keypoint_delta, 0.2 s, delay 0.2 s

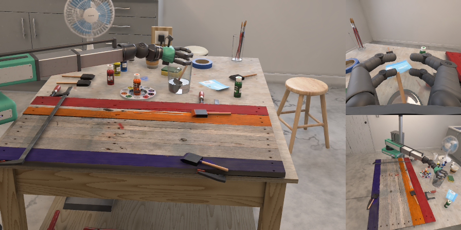R 107 707 2154, 96 18 22, 22 0 -98, 25, tips 19 -21 130, 18 21 130, -18 19 130, -18 -22 131. Camera 874, 1 42 91, 100 -3 0

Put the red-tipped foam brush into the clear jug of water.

R502495501499500503501500495t500500500i500500499m500507502r500495501
